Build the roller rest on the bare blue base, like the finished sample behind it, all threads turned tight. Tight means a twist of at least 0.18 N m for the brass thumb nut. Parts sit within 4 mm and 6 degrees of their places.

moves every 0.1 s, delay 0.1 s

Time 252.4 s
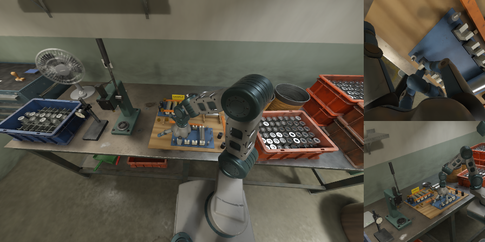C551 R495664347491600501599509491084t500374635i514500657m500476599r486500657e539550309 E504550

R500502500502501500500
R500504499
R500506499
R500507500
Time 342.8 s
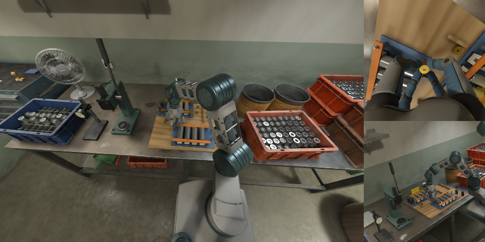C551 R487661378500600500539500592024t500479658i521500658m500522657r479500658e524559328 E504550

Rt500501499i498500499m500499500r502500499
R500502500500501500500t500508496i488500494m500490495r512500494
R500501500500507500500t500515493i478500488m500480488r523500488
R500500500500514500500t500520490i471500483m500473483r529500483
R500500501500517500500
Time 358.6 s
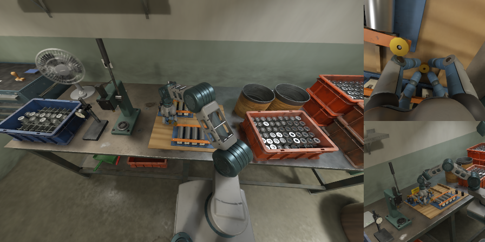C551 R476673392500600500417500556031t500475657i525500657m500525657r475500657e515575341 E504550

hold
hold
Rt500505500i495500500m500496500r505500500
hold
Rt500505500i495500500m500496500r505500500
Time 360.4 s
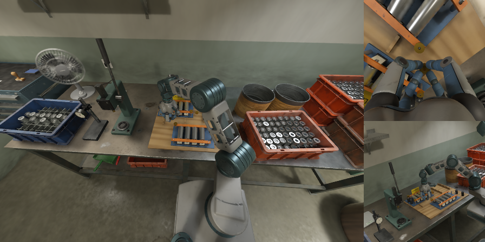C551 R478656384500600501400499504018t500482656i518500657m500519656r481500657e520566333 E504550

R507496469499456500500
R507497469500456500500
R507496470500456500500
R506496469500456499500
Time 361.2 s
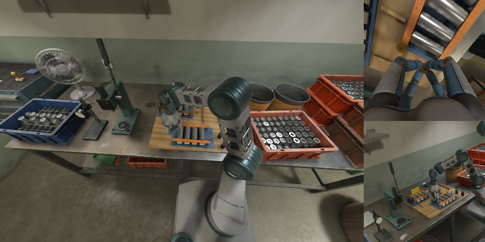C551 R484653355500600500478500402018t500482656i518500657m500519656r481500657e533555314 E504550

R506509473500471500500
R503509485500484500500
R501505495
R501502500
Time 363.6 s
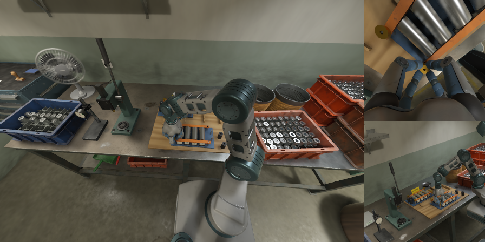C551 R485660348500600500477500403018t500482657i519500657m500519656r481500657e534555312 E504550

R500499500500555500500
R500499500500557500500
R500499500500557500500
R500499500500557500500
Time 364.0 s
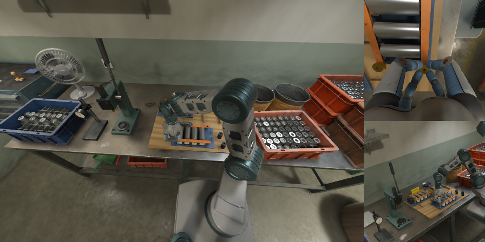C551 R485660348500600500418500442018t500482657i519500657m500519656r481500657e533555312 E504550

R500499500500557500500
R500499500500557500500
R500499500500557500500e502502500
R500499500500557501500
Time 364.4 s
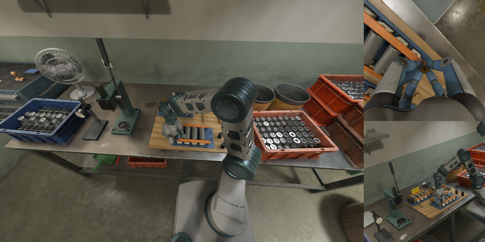C551 R485660348501600500402500522018t500482657i519500657m500519656r481500657e533554312 E504550

R500499500500557501500
R500499500499557500500
R500499500500557500500
R500499500500557500500
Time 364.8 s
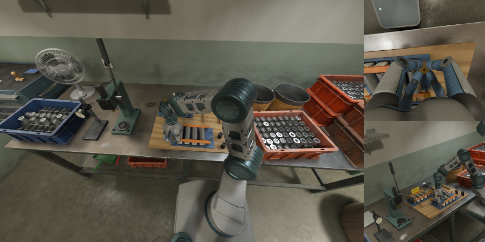C551 R485660348500600500460500592018t500482657i519500657m500519656r481500657e533555312 E504550

R500499501500557500500
R500499501500557500500m499480489r523500487
R501499500500557501500
R501499500500557501500
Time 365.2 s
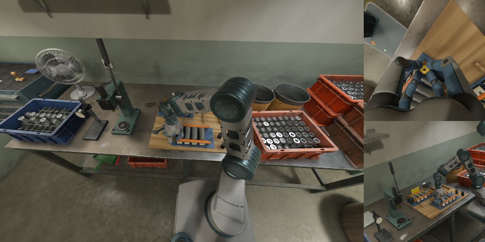C551 R485660348500600500542500591018t500482657i519500657m500519656r481500657e533554312 E504550

R501499500500557500500
R501499500500557499500
R501499500500557500500
R501499500500557500500e501501500
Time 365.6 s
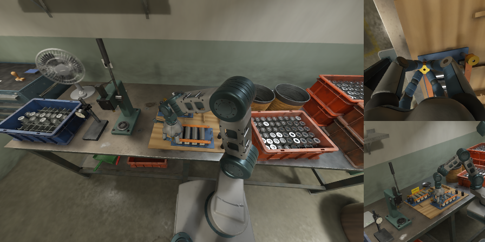C551 R485660348500600500596500530018t500482657i519500657m500519656r481500657e532553312 E504550

R501499500500557500500
R501499500500554500500
R501500500500534500500
R501499500500513500500
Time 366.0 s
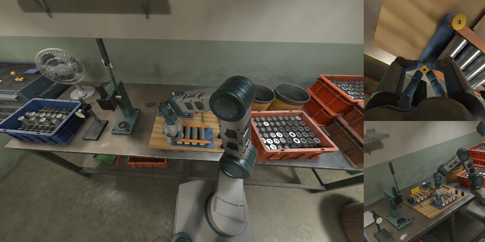C551 R485660348500600500593500463018t500482657i519500657m500519656r481500657e532553312 E504550

hold
hold
R501499500500498500500t500510495i484500491m499485492r517500490
R501499500500497500500t500503499i494500498m500495498r506500498
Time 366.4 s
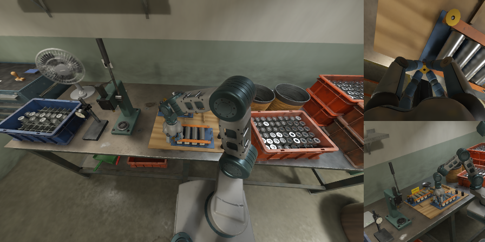C551 R485660348500600500591500459018t500482657i519500657m500519656r481500657e532553312 E504550

R501499500500497500500t500499500i501500500m500501500r499500500
R501500500500493500500t500497500i503500500m500503500r497500500
R501500500500473500500t500496500i505500500m500505500r496500500
R500500500500452500500m500504500
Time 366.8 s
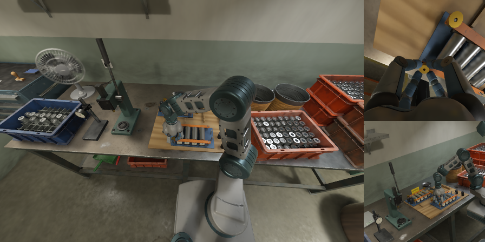C551 R485660348500600500595500468023t500479657i521500657m500521657r478500658e532553312 E504550

R500500500501442500500m500501500
R500500500501439500500i501500500
R500500499500439500500t500498500m500499500r499500500
R500500500500439500500i501500500m500501501
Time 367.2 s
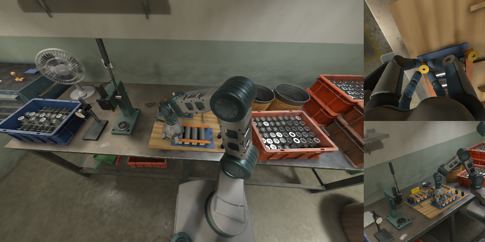C551 R485660348500600500580500559028t500477657i524500657m500523657r476500658e532553312 E504550

R500500500500439500500r499500500
R500500500500440500500r499500500
R500500500500440499500m500501500
R500500500500439499500
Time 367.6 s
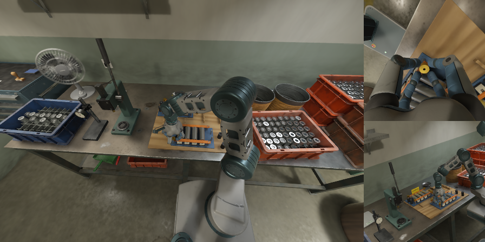C551 R485660348500600500504500600031t500475657i525500657m500525658r475500658e532554312 E504550

R500499500500439500500
R500499500500439500500e504505500
R500500500500440500500
R501500499500440500500
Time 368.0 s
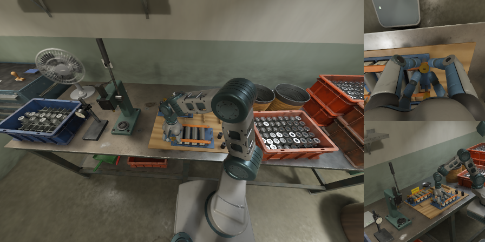C551 R485660348500600500425500566031t500475657i525500657m500525657r475500658e533555312 E504550

R499500500500439500500
R500500500500439500500
R500500500500440500500
R500500500500440500500
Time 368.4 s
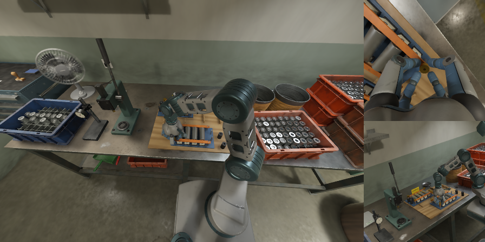C551 R485660348500600500401500483031t500475657i525500657m500525657r475500658e534555312 E504550

R500500500500439500500
R501500500501439500500
R500500500501439500500
R500500500500440500500
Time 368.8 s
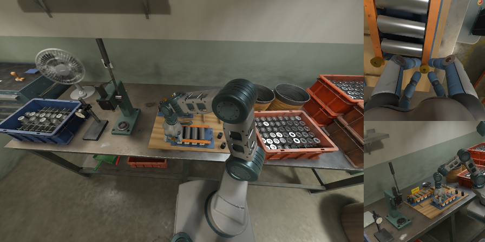C551 R485660348500600500442500418031t500475657i525500657m500525657r475500658e534555312 E504550

R500500500500440499500
R500500500500439500500
R500500499500439500500
R500500500501444500500
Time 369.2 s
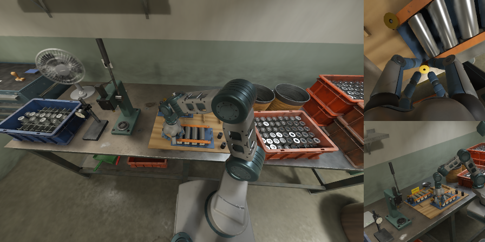C551 R485660348500600500538500408031t500475657i525500657m500525657r475500658e534556312 E504550

R500500500501464500500
R500499500500486500500
hold
hold
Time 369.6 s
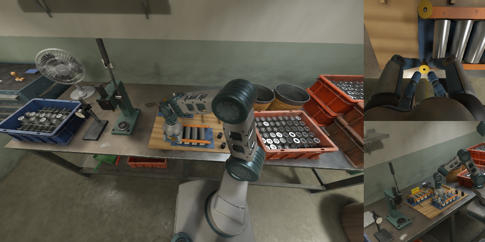C551 R485660348500600500566500425031t500475657i525500657m500525657r475500658e534556312 E504550

R500500500500503500500t500505500i495500500m500495500r506500500
R500501500500508500500
R500501500500527500500t500505500i495500500m500495500
R501500500500548500500t500505500i495500500m500495500r501500500e503502499
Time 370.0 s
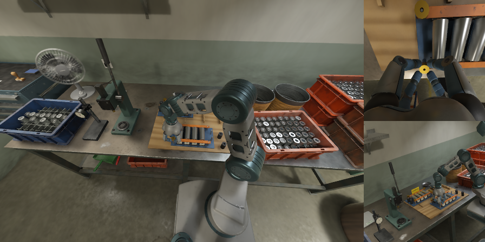C551 R485660348500600500558500419024t500479658i522500658m500522658r479500658e534556312 E504550

R501500500500559500500t500503499i495500498m500495498r506500498
R501500500500561500500t500508496i487500494m500487494r514500493
R500500500500561500500t500513492i481500489m500480488r523500487
R500500500500561500500t500513492i480500488m500479487r524500486
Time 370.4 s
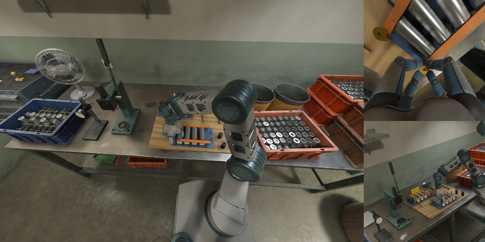C551 R485660348500600500477500403019t500481657i519500657m500520657r480500658e534556312 E504550

R500499500500561500500m500479488r523500487
R500499500500561500500i481500489m500480489
R500499500500561500500t500512494r522500488
R500499500500561500500
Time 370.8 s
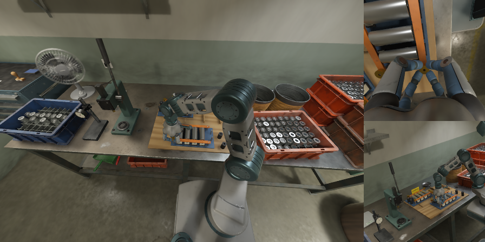C551 R485661348500600500410500457018t500482656i518500656m500519657r481500657e533555312 E504550

R500499501500561500500
R500499501500561500500
R500499501500561500500
R500499501500561500500e501501500
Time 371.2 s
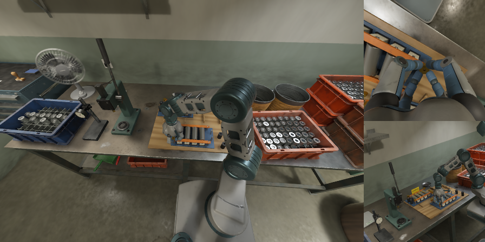C551 R485661348500600500415500553018t500482656i518500656m500519657r481500657e532554312 E504550

R501499501500561500500
R501499501500560500500
R501499501500561500500
R501499500500561500500
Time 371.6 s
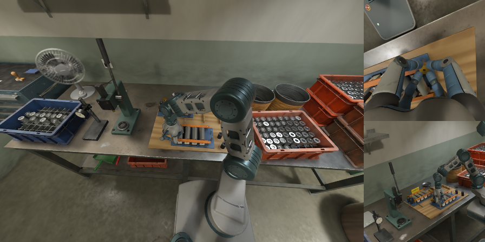C551 R485661348501600500477500597018t500481656i518500656m500519657r481500657e533555312 E504550

R501499500500561500500
R501499500500561500500
R501499500500561500500
R501499500500561500500e502501500
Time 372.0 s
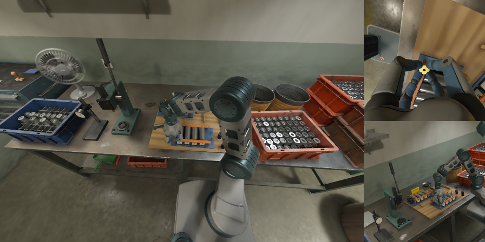C551 R485661348500600500562500578018t500481656i518500656m500519657r481500657e532554312 E504550

R501499500500561500500
R501499500501561500500
R501499500500561500500
R501499500500557500500
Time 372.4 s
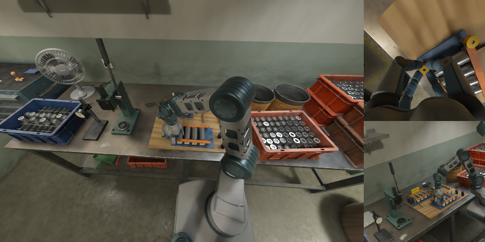C551 R485661348500600500599500489018t500481656i518500656m500519657r481500657e532554312 E504550

R501499500500536500500
hold
R501499500500502500500
hold
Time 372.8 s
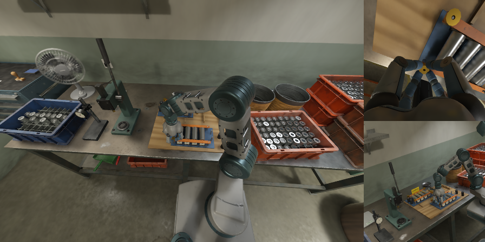C551 R485661348500600500591500458018t500481656i518500656m500519657r481500657e531553312 E504550

Rm499480489r522500487
Rt500509496i486500492m499485492r517500491
R500499500501498500500t500503499i495500498m500495498r506500498
R500499500501497500500t500499500i501500500m500501500r499500500
R500499500500497500500t500497500i503500500m500503500r497500500
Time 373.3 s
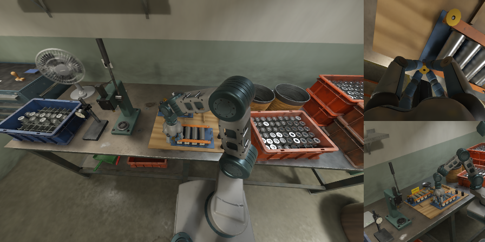C551 R485661348500600500592500460020t500480657i519500657m500520657r480500658e531553312 E504550

R500499500500493500500t500497500i503500500m500503500r497500500
R500500500500474500500
R500500500500452500500
R500500500500441500500t500498500i502500500m500502500r498500500
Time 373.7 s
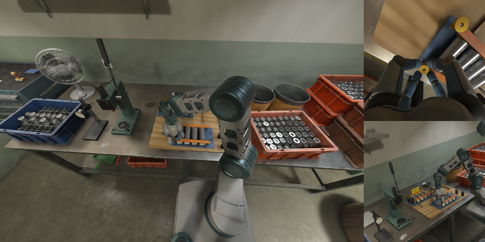C551 R485660348500600500599500485026t500478657i522500657m500523657r477500658e531553312 E504550

R500500500500440500500i502500500
R500500499500440500500i502500500m500502500
R500500500500439500500t500499501i502500501r499500500
R500500500500439500500t500499501r499500500
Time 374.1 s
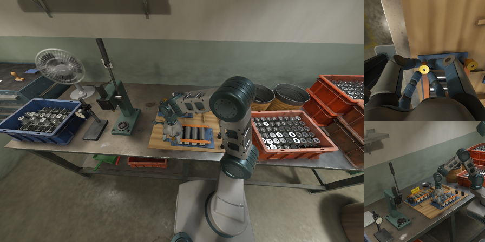C551 R485660348500600500574500567029t500476657i524500657m500524657r476500658e532554312 E504550

R500500500500439500500
R500500500500439500500i501500500
R500500500500439500500e504504500
R500499500500440499500
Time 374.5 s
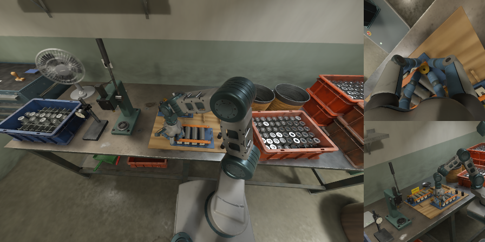C551 R485660348500600500482500598031t500475658i525500657m500525657r475500658e533555312 E504550

R501499500500440499500
R500500500500439500500
R500500500500439500500
R500500500500440500500
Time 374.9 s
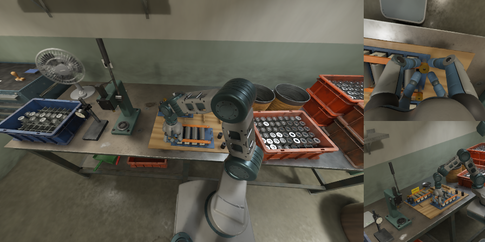C551 R485660348500600500412500548031t500475658i525500657m500525657r475500658e533555312 E504550

R499500500500440500500
R500500500500439500500
R501500500500439500500
R500500500500439500500
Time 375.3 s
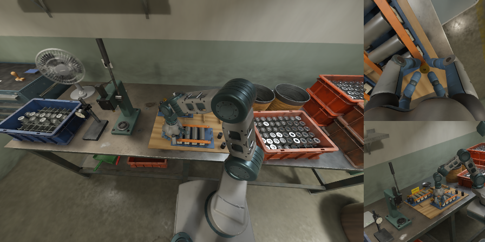C551 R485660348500600500404500472031t500475658i525500657m500525657r475500658e533555312 E504550

R499500500500440500500
R500500499501440500500
R501500499501439500500
R501500500500439500500
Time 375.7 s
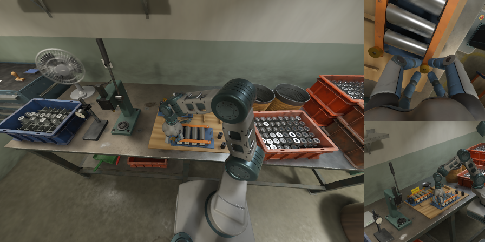C551 R485660348500600500462500408031t500475658i525500657m500525657r475500658e533555312 E504550

R500500501500440500500
R500500500500440500500
R500500500500443500500e503503499
R500500500500464500500
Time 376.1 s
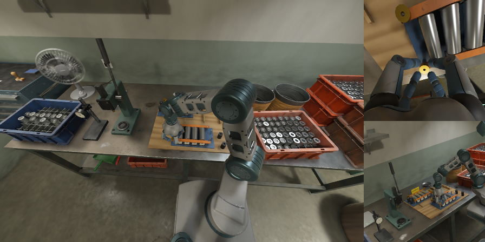C551 R485660348500600500547500412031t500475658i525500657m500525657r475500658e533555312 E504550

R500500500500487500500
hold
R500500500
Rt500505500i495500500m500496501r506500500
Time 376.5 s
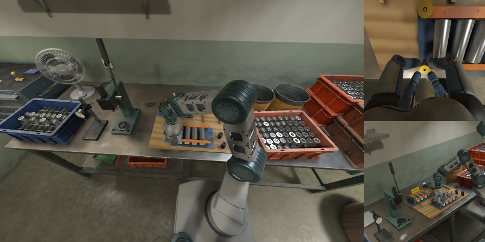C551 R485660348500600500565500424031t500475658i525500657m500525657r475500658e534556312 E504550

R500499500500502500500
R500499500500507500500t500505500i495500500m500496500
R500500500500527500500t500506500i495500500m500494500r501500500
R500500500500548500500t500502499i498500499m500497499r503500499
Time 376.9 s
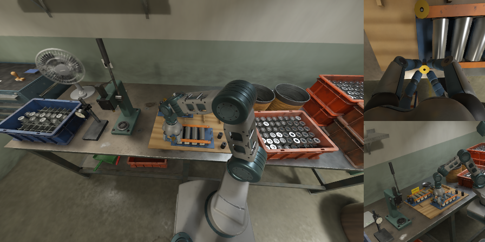C551 R485660348500600500551500414022t500480658i521500658m500521658r479500658e534556312 E504550

R500500500500558500500t500506496i491500495m500490495r511500494
R500500500500560500500t500511494i483500491m500482490r520500490
R500500500500561500500t500515492i478500488m500477487r523500487
R500499500500561500500t500514493i480500489
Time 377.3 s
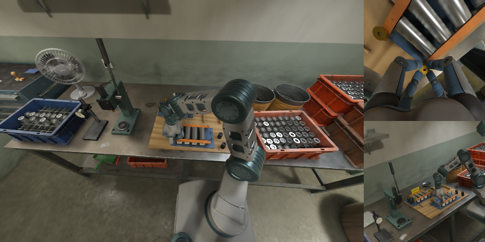C551 R485661348500600500467500406018t500482657i519500657m500519657r481500657e533556312 E504550

R500499500500561500500t500513493i480500489
R500499500500561500500
R500499500500561500500e500501500
R500499500500561500500
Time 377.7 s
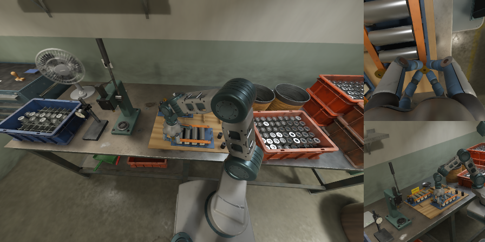C551 R485661348500600500410500457018t500482656i519500657m500519657r482500657e533555312 E504550

R500499500500561500500
R500499500500561500500
R500499500500560500500
R500499500500560500500
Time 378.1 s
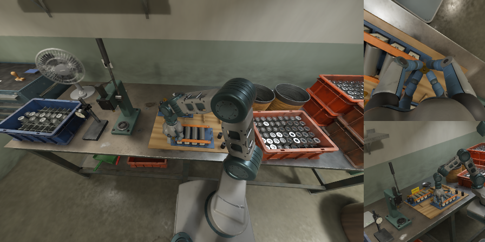C551 R485661348500600500410500543018t500482656i519500657m500519657r482500657e533555312 E504550

R500499501500561500500
R500499501500561500500e500501501
R500499501500561501500
R500499501500561501500
